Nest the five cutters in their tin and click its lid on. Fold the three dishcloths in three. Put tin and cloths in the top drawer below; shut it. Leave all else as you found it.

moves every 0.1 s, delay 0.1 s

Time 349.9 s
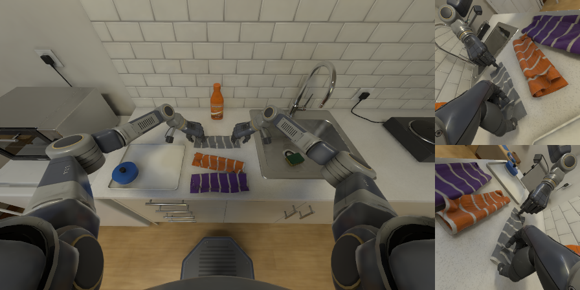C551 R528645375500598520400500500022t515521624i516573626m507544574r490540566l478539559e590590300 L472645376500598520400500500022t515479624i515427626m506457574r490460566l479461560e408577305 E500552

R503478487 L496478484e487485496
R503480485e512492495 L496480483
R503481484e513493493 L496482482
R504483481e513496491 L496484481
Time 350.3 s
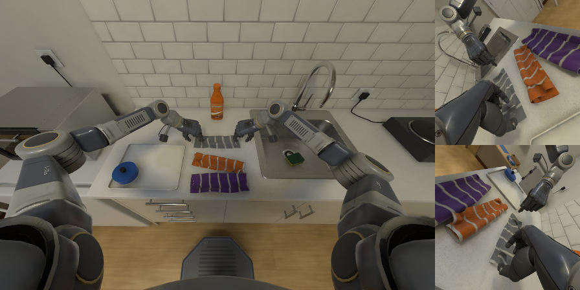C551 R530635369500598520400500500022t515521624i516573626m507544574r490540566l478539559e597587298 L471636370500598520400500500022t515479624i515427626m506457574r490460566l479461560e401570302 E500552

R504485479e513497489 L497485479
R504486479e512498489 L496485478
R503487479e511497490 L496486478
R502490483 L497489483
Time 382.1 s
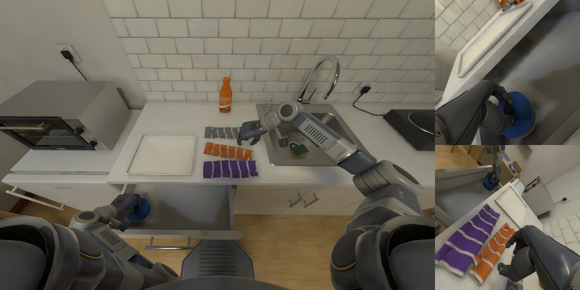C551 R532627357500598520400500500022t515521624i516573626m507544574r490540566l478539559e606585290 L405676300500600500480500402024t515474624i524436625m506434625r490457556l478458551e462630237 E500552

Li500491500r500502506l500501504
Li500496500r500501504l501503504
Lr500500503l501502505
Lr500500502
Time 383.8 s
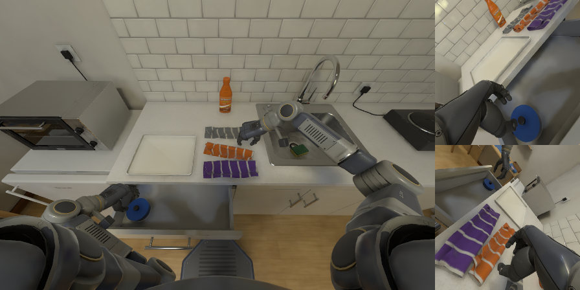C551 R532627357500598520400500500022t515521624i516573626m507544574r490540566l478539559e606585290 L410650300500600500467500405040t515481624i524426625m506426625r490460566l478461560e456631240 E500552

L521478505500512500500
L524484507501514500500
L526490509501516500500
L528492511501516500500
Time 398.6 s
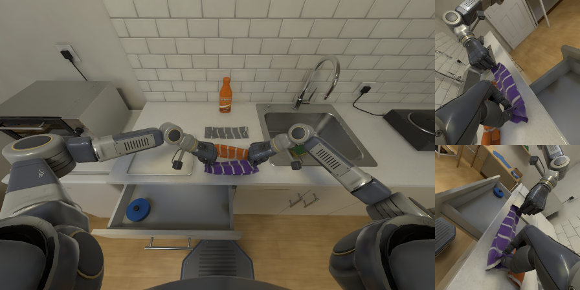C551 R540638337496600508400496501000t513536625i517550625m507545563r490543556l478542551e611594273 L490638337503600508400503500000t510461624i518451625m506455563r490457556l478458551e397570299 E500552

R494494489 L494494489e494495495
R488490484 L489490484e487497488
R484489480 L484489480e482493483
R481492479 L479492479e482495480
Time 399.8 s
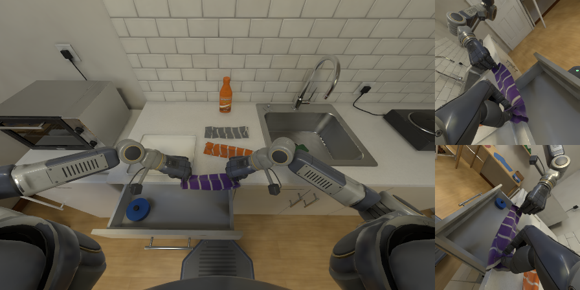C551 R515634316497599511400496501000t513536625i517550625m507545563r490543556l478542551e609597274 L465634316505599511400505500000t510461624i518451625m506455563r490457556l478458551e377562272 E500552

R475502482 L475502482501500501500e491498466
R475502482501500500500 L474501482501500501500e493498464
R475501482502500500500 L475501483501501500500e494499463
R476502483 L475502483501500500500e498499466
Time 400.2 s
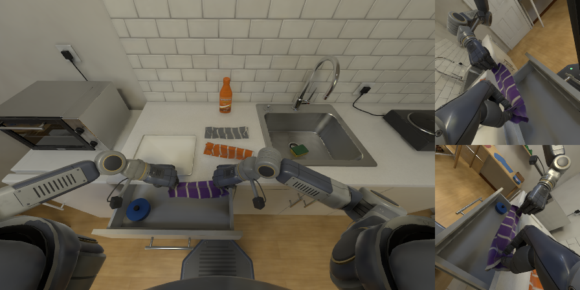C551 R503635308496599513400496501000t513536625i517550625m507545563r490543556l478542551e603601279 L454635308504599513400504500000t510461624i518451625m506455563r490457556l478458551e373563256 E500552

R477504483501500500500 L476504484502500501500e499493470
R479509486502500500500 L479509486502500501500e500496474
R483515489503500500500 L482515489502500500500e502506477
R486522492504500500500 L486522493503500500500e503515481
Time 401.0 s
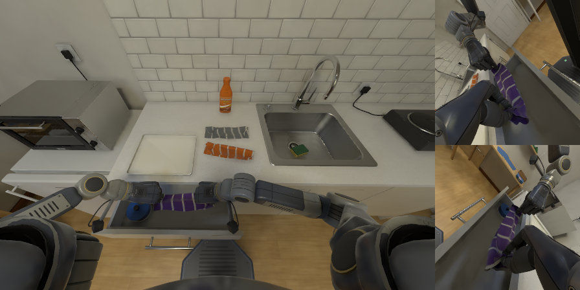C551 R488650300497598521400496501000t513536625i517550625m507545563r490543556l478542551e591611280 L439650301504598521400504501000t510461624i518451625m506455563r490457556l478458551e374568234 E500552

R500529500501500501500 L499529500501500500500
R501530501 L500529500e504518504
R501530501501500500500 L501529500e504517505
R501530500 L501529500501500500500e506519504
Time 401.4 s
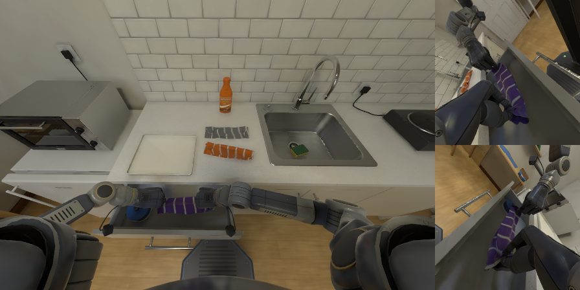C551 R487664301496597522400496501000t513536625i517550625m507545563r490543556l478542551e591613276 L438664301504597523400504501000t510461624i518451625m506455563r490457556l478458551e376578234 E500552

R501528500501500500500 L500528500
R501521500 L500521500
R502513500 L501513500
R502506499 L501505500
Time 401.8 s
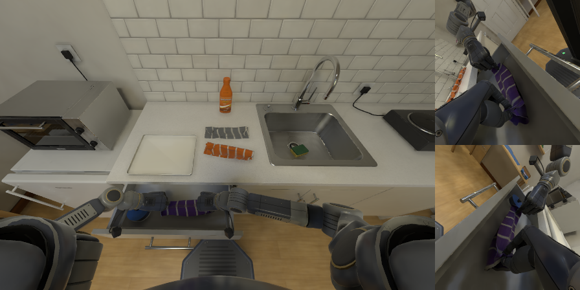C551 R487675301496597523400496501000t513536625i517550625m507545563r490543556l478542551e590615274 L438675301505597523400505501000t510461624i518451625m506455563r490457556l478458551e379586235 E500552

R501501499
hold
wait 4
R502500500 L501499499
hold
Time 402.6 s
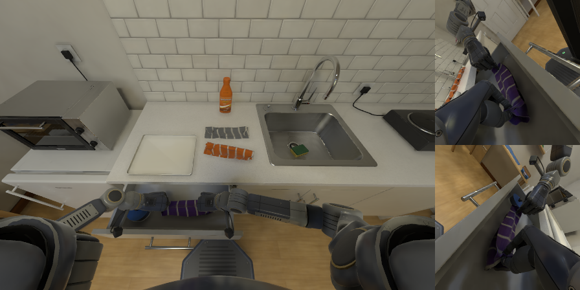C551 R487676301496597523400496501000t513536625i517550625m507545563r490543556l478542551e590615274 L438676301505597523400505501000t510461624i518451625m506455563r490457556l478458551e380587235 E500552

hold
hold
R501501500 L501502501
R501504501 L501504502
R501507504 L501506504
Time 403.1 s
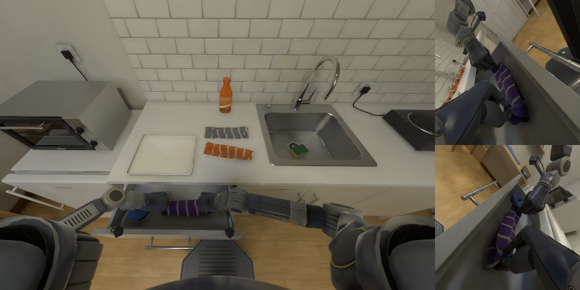C551 R487676302496597523400496501000t513536625i517550625m507545563r490543556l478542551e590615275 L438676302505597523400505501000t510461624i518451625m506455563r490457556l478458551e380587236 E500552

R501508505 L500509505
R501509506501500500500 L500510506
R501509507 L501509506501500501500
R501509507 L501509507
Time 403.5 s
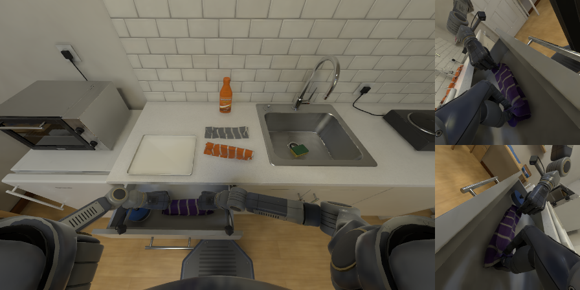C551 R488680305496597524400496501000t513536625i517550625m507545563r490543556l478542551e589615276 L439680305505597523400505501000t510461624i518451625m506455563r490457556l478458551e381591238 E500552

R501509507 L500509507
R501509507 L500508507
R501509506501500500500 L500508506501500500500e503506507
R501507504 L501507504e502505505
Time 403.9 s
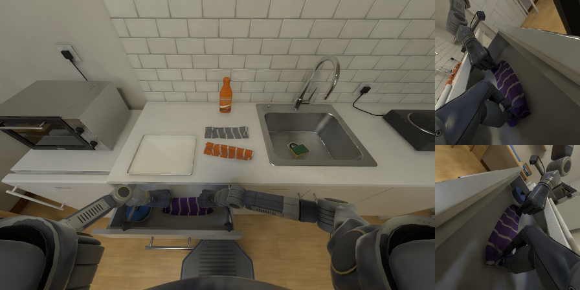C551 R488685308496597524400496501000t513536625i517550625m507545563r490543556l478542551e588615278 L438685308504597524400504501000t510461624i518451625m506455563r490457556l478458551e383594240 E500552

R500505502 L500505502e502504503
Le501501501
R501500499
hold
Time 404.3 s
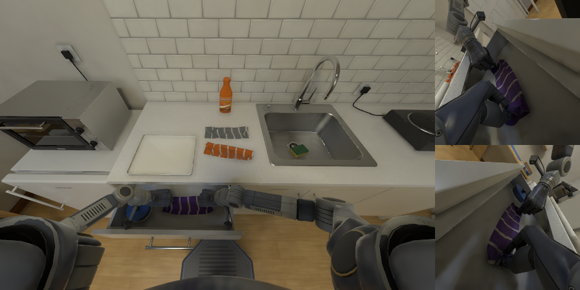C551 R487687309496597525400496501000t513536625i517550625m507545563r490543556l478542551e587615279 L438687309504597525400504501000t510461624i518451625m506455563r490457556l478458551e383596242 E500552

hold
R502500499 Lt508473489
R504500499t504519493i503485493m500499503r500499502l500499501 L498500499t507483493i502515493m500500502r500501502l500501501
R505500499t503500498i500506500m500499506r500499504l501498505 L497499499t506502499i499493500m500501507r500502506l501502505
R504500499t502487499i498520500m499499510r500497507 L497499500t505516500i497479500m500501507r500503507l500501505
R504500499t502483500i498521499m499500509r500498507l501498506 L496500500t505519501i496477500m500500506r500501507l501501507
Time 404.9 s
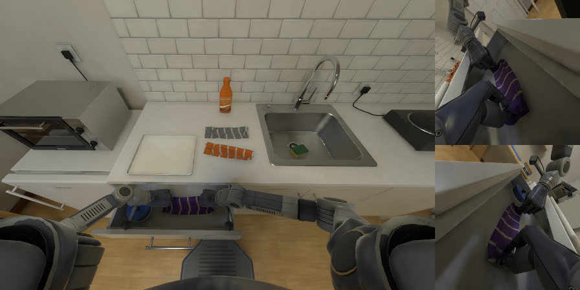C551 R488687309496597525400496501000t513537624i516553626m507544566r490542558l478541553e588614279 L438687309504597525400504501000t510461624i518449625m506456566r490459558l478459552e384596242 E500552

R503500499i499518500m500499504r500499505l500499504 L497500499i498481500m500500502
R503499499t500494500i500507500m500500502r500500502 L498499499t500506500i499493500m500500502r500500502l501501503
R504499499t500499500i500501500r500500502l500500501 L499499499t500501500i500499500m500500502r500500502
R504500499i500498500 L498499499m500500502
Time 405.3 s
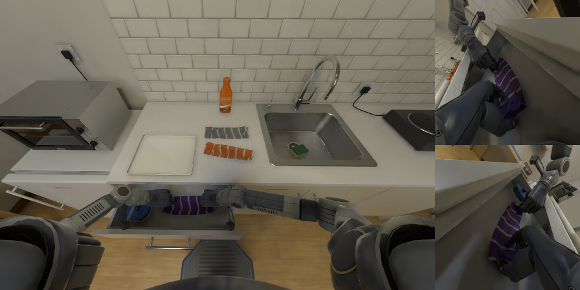C551 R490687309497597525400496501022t515521624i515574625m506543574r490540565l479539559e589614278 L436687309504597525400504501023t515479625i515426625m506456571r490460565l479461559e384596241 E500552

R503500499 L498499499i500501500m500500502
R503499499t500502500i500499500 L498500500i500501500
R504499499t500506499i500495499m500500499r500500499 L497500500
R504500500t501510498i501491498m500500497r500500497l501501498 L498499499
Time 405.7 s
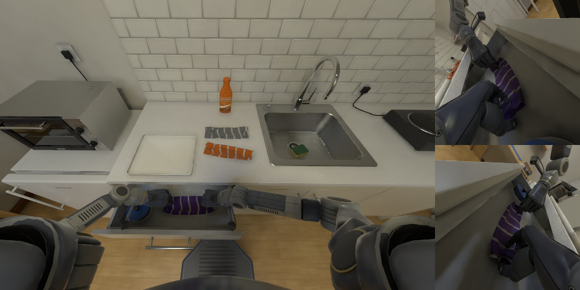C551 R491687309496597525400496501021t515522624i515573625m506543574r490540566l479539559e590613278 L435687309504597525400504501022t515479625i515427625m506456574r490460566l479461560e384596241 E500552

R503500499t500498500i500501500m500500501r499500500l500500501 L498499499
Rm500500502r500500501l500500501
R501499499m500500502
Rt500497501
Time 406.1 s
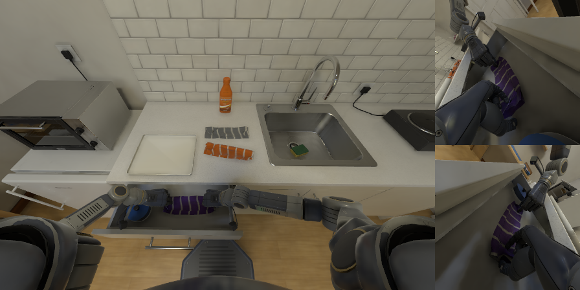C551 R492687309496597525400496501015t515526623i516569625m506543573r490540565l479539559e591612278 L434687309504597525400504501022t515479625i515427625m506456574r490460566l479461560e384596240 E500552

hold
R501500499
hold
R502499499 L499499499
R503498499 L498498499
R504497498 L497496498
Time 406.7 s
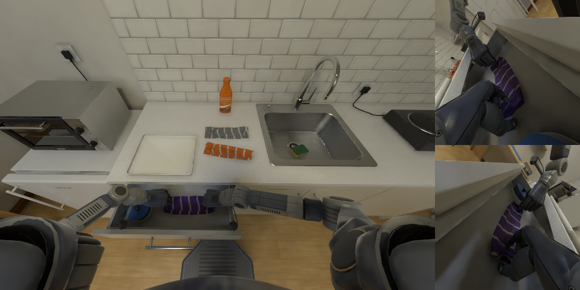C551 R493687309497597525400496501022t515521625i515572625m506543574r490540566l478539560e591612279 L433687309504597525400504501022t515479625i515427625m506456574r490460566l479461560e384595240 E500552

R505494497 L496493497
R506489495 L495489495
R505485493 L497485493e494488493
R502481491 L499481491e493485492
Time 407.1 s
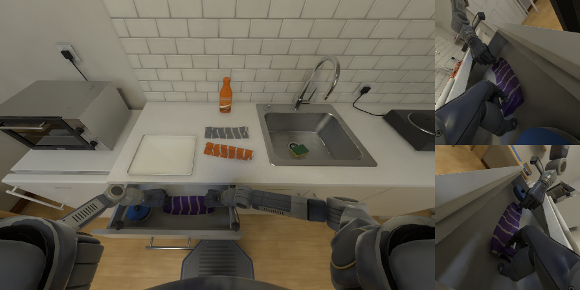C551 R494684308496597525400496501022t515521625i515572625m506543574r490540566l478539560e593611277 L431684308504597525400504501022t515479625i515427625m506456574r490460566l479461560e383593238 E500552

R501477490 L499477490e493483489
R501473489 L500473489e493481488
R501470488 L500470488e493479487
R501473490 L501473489e494480488
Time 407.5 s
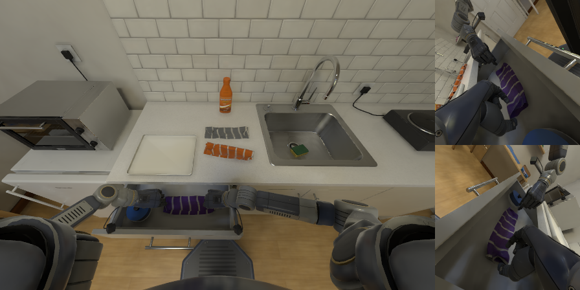C551 R495674304496597525400496501022t515521625i515572625m506543574r490540566l478539560e597610275 L431674304504597525400504501022t515479625i515427625m506456574r490460566l479461560e379586234 E500552

R501480492 L501480492
R500488495 L500488495
R500495498
hold
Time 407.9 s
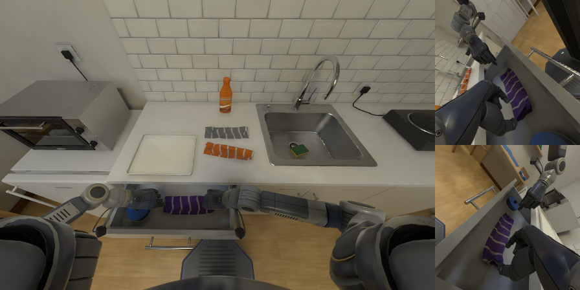C551 R495665301496597525400496501022t515521625i515572625m506543574r490540566l478539560e598609274 L431665301504597525400504501022t515479625i515427625m506456574r490460566l479461560e378579230 E500552

hold
hold
hold
R500500498 L502500499
hold
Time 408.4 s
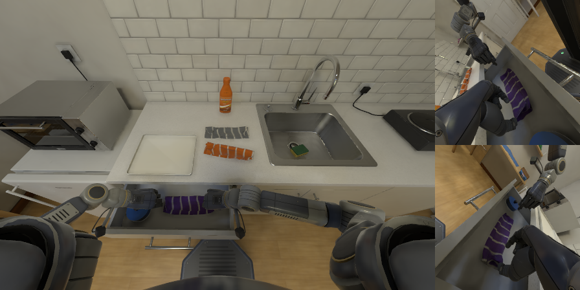C551 R495664301496597525400496501022t515521625i515572625m506543574r490540566l478539560e598609274 L431664301504597525400504501022t515479625i515427625m506456574r490460566l479461560e378579229 E500552

hold
hold
R502493500 L503492499
R503484500 L506482500
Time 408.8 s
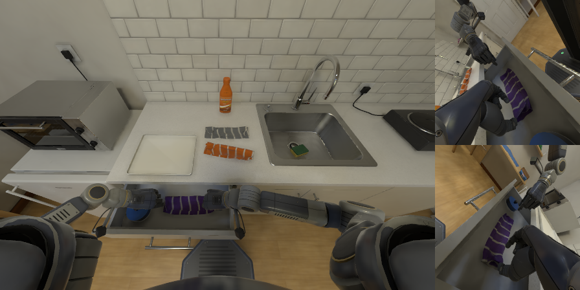C551 R495664300497597525400496501022t515521625i515572625m506543574r490540566l478539560e598609274 L431664301504597525400504501022t515479625i515427625m506456574r490460566l479461560e378579230 E500552

R505473500499500500500 L510470500499500500500e494481504
R507465501 L513462501e493476507
R507462501498500500500 L514459502499500500500e493473508
R508462502 L516460504498500500500
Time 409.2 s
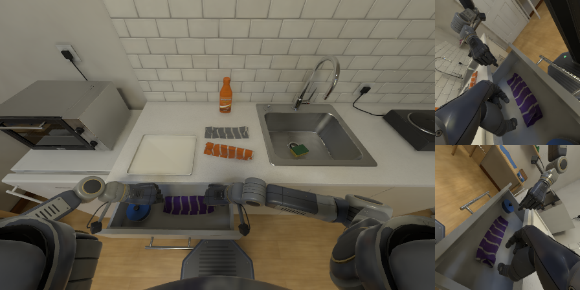C551 R497651301496597524400496501022t515521625i515572625m506543574r490540566l478539560e601605277 L435650302504597523400504501022t515479625i515427625m506456574r490460566l479461560e375571231 E500552

R511467507499500500500 L519468511
R514475513499501500500 L522477519499501500500
R519483520498502500500 L526485526499502500500
R524489526498502500500 L528490531499503500500e501499553
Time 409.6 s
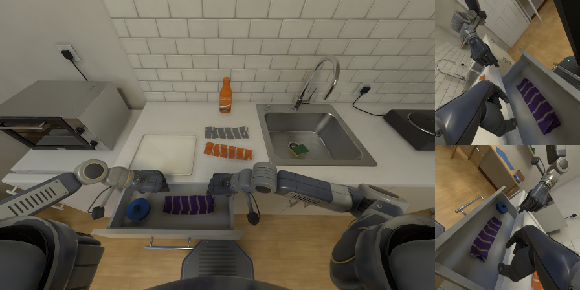C551 R501639305497598522400496502022t515521625i515572625m506543574r490540566l478539560e605598281 L443638307504598521400504501022t515479625i515427625m506456574r490460566l479461560e373564241 E500552

R526492529499502500500 L529493533499503500500e505498555
R526492529499502501500 L530493533498502500500e510500554
R526493529498503501500 L529492533499502500500e514502550
R525494529498503500500 L528493533499502500500e517502547
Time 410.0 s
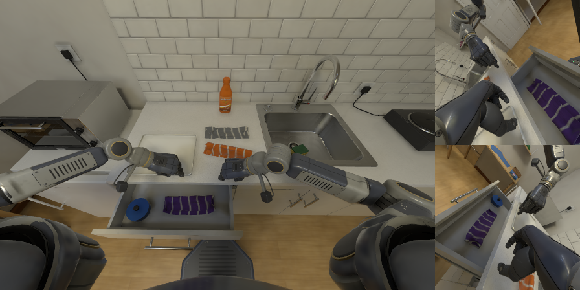C551 R513634319497598519400495505022t515521625i515572625m506543574r490540566l478539560e611590279 L457634323505598518400504506022t515479625i515427625m506456574r490460566l479461560e375563264 E500552

R525495530499502500500 L527495533499503499500e520504544
R524497530499503500500 L527497534499503499500e523505542
R523499531499503500500 L525500536499503500500e526507540
R521502532499503500500 L524502537499503500500e528507537
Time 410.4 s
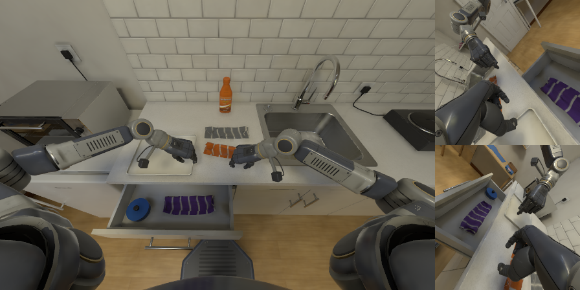C551 R523633331497599517401496509022t515521625i515572625m506543574r490540566l478539560e614586278 L468632337506599515401504510022t515479625i515427625m506456574r490460566l479461560e384564285 E500552

R521503532498504500500 L524504536499503500500
R521503532498504500500 L524503536500503501500
R521504532499503500500 L524503536500503500500
R520505531499503500500 L523504536499503500500e540507529
